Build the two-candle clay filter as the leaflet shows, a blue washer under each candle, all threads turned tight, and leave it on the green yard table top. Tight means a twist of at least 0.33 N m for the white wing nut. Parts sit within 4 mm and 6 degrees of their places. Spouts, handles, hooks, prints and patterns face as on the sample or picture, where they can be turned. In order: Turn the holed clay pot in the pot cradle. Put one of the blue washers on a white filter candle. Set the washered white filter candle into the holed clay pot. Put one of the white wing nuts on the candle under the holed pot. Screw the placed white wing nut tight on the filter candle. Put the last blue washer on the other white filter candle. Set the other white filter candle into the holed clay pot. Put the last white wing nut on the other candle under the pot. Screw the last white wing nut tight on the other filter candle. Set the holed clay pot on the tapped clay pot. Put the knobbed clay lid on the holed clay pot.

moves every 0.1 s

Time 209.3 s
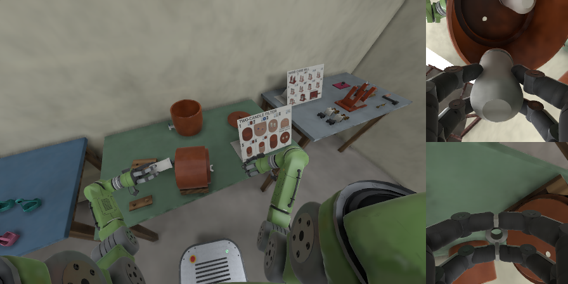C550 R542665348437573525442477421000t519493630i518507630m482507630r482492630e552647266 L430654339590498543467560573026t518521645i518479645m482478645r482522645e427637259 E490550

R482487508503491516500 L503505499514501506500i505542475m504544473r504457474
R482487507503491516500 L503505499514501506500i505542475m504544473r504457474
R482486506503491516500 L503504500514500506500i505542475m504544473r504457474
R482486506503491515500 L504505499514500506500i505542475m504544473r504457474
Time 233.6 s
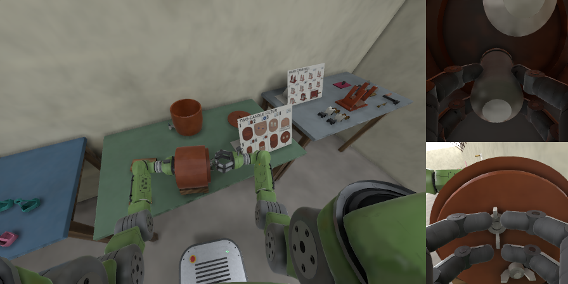C550 R502659352400500491491506599006t518489631i518511631m482511631r482489631e552641283 L473659349599499510490500599026t518521645i518479645m482478645r482522645e436637272 E490550

R500499499558500506500 Li504542475m504544473r504457473
R500499499558500506500 Li504542475m504544472r504457473
R500499499558500505500 Li504542475m504544472r504457473
R496499498549500504500 Li504542475m504544472r504457473
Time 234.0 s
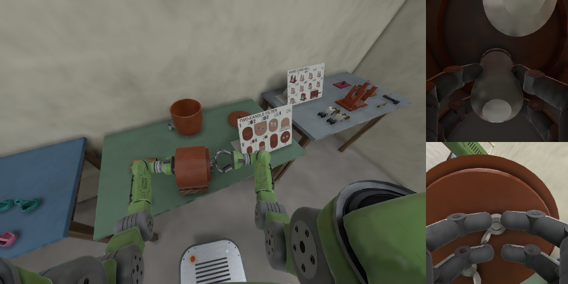C550 R502659351400500491493430571006t518489631i518511631m482511631r482489631e552642283 L473659349599499510490500599026t518521645i518479645m482478645r482522645e436637272 E490550

R488500497535500503500 Li504542475m504544473r504457473
R486500498508500501500 Li504542475m504544473r504457473
R491499498475500498500 Li504542475m504544472r504456473
R496499499453500496500r500499500 Li504542475m504544472r504457473
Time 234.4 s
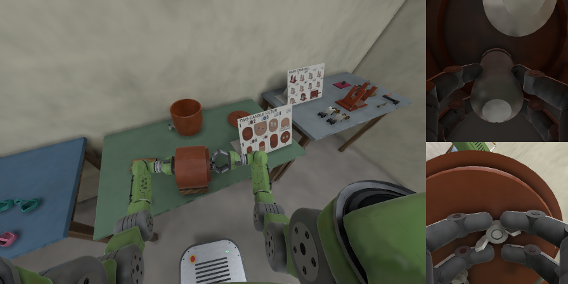C550 R497659351400500491493434575006t518489631i518511631m482511631r482489631e550642282 L473659349599499510490500599026t518521645i518479645m482478645r482522645e436637272 E490550

R499499499446500495500i500501500 Li504542475m504544473r504457473
R500499499445500495500 Li504542475m504544473r504457473
R500499499445500495500 Li504542475m504544472r504457473
R499500499445500495500 Li504542475m504544472r504457473
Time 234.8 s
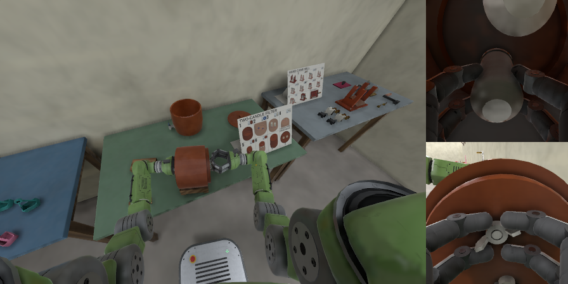C550 R497659351400500491491508599006t518489631i518511630m482511631r482489630e550641282 L473659349599499510490500599026t518521645i518479645m482478645r482522645e436637272 E490550

R499499499444500495500 Li504542475m504544472r504457473
R500499498444500495500 Li504542475m504544473r504457473
R500499499445500495500i500501501 Li504542475m504544473r504457473
R500499499445500495500i500501501 Li504542475m504544473r504456473
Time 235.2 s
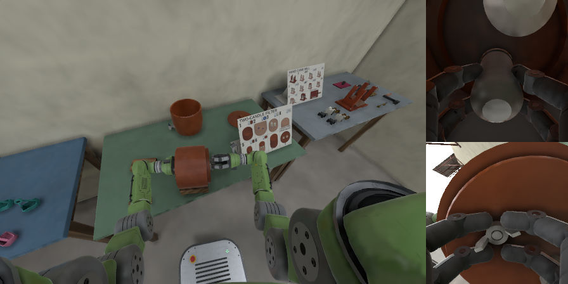C550 R497659351400500491494577563006t518489631i518511630m482511631r482489630e550640282 L473659349599499510490500599026t518521645i518479645m482478645r482522645e436637272 E490550

R500500499445500495500r500499501e500499502 Li504542475m504544472r504457473
R501500499445500495500 Li504542475m504544472r504457473e499497502
R501499499445500495500e500497503 Li504542475m504544473r504457473
R501499499445500495500 Li504542475m504544473r504457473
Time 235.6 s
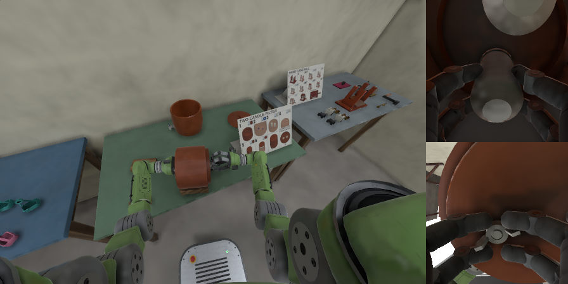C550 R497659351400500491501599489007t518489631i518512631m482511631r482488631e550639283 L473660349599499510490500599026t518521645i518479645m482478645r482522645e436637273 E490550

R501500499444500495500 Li504542475m504544473r504457473
R501498499456500496500 Li504542475m504544472r504457473
R501499499478499498500 Li504542475m504544472r504457473
R501500499494499499500 Li504542475m504544473r504457473
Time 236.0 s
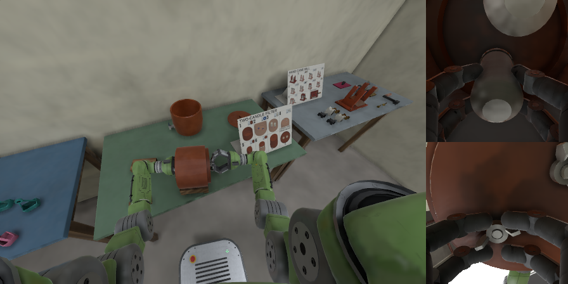C550 R498659351400500490505582443007t518489631i518512631m482511631r482488631e551638283 L473659349599499510490500599026t518521645i518479645m482478645r482522645e436637273 E490550

Rr500500499 Li504542475m504544473r504456473
Li504542475m504544472r504456473
R504499499505500501500r500501499 Li504542475m504544472r504457473
R511499500513500501500 Li504542475m504544473r504457473
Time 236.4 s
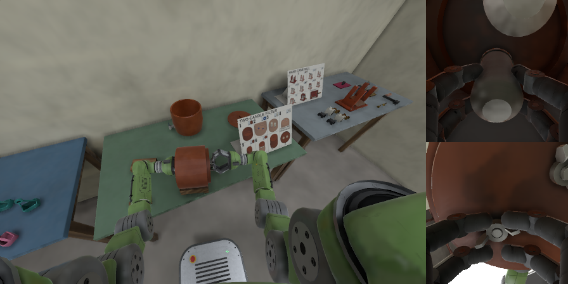C550 R498659351400500490505583445007t518489631i518512631m482511631r482488631e551637283 L473659349599499510490500599026t518521645i518479645m482478645r482522645e436637272 E490550

R513499500526500502500 Li504542475m504544473r504457473
R508499500542500504500i500500499 Li504542475m504544473r504457473
R503499499553500505500 Li504542475m504544472r504457473
R500499499557500506500 Li504542475m504544472r504457473
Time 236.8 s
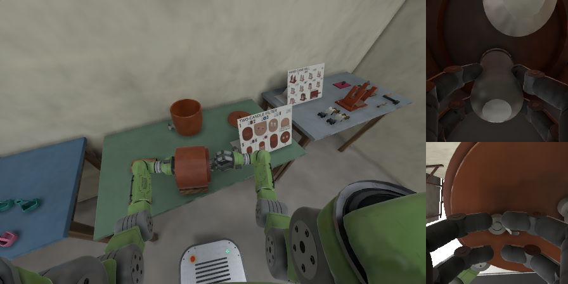C550 R502659351400500491500600506007t518489631i518512630m482511631r482489630e552638284 L473659349599499510490500599026t518521645i518479645m482478645r482522645e436637272 E490550

R500499499558500506500 Li504542475m504544473r504457473
R500499499557500505500 Li504542475m504544473r504456473
R500499499557500505500 Li504542475m504544473r504456473
R500500498557500506500 Li504542475m504544472r504457473
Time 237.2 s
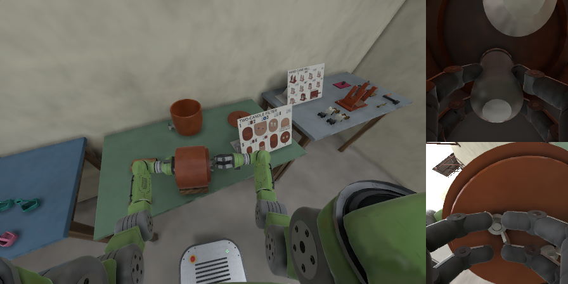C550 R502659351400500491493563577007t518489631i518512630m482511631r482489630e552640283 L473659349599499510490500599026t518521645i518479645m482478645r482522645e436637272 E490550

R500500499558500506500 Li504542475m504544472r504457473
R500499499558500505500 Li504542475m504544473r504457473
R500499499558500505500 Li504542475m504544473r504457473
R500499499557500505500 Li504542475m504544473r504456473
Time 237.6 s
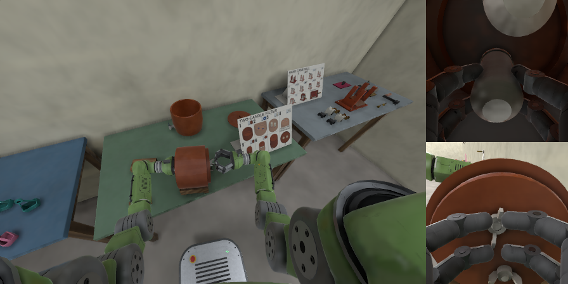C550 R501659351400500491491484598007t518489631i518512630m482511631r482489630e552641283 L473659349599499510490500599026t518521645i518479645m482478645r482522645e436637272 E490550

R500499499557500506500 Li504542475m504544473r504457473
R500499499558500506500 Li504542475m504544473r504457473
R496499499550500505500 Li504542475m504544473r504457473
R488500498535500503500 Li504542475m504544473r504457473
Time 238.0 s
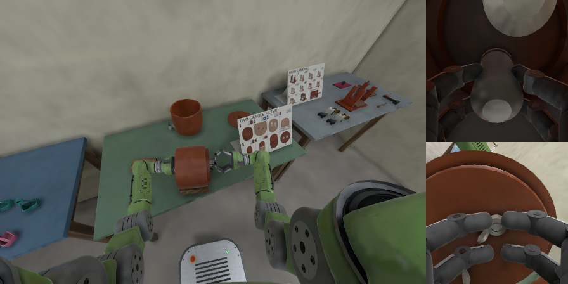C550 R500659351400500491495421561007t518489631i518512630m482511631r482489630e551642283 L473659349599499510490500599026t518521645i518479645m482478645r482522645e436637272 E490550

R486500497508500500500 Li504542475m504544473r504457473
R491499497476500497500 Li504542475m504544473r504457473
R497499498453500496500i500500501 Li504542475m504544473r504457473
R499499499445500495500r500499501 Li504542475m504544473r504457473
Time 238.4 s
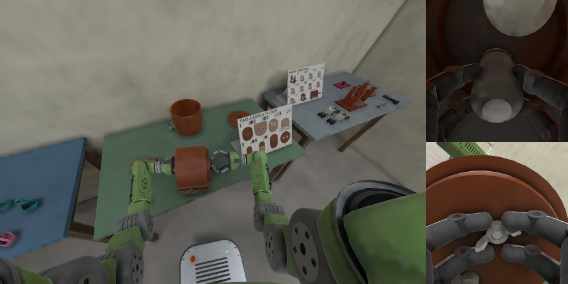C550 R497659351400500491492442581007t518489631i518512630m482511631r482489630e550642282 L473659349599499510490500599026t518521645i518479645m482478645r482522645e436637273 E490550

R499499499445500495500 Li504542475m504544473r504457473
R499499499445500495500 Li504542475m504544473r504457473
R500500499445500495500i500500501 Li504542475m504544473r504457473
R500499499445500495500 Li504542475m504544473r504457473
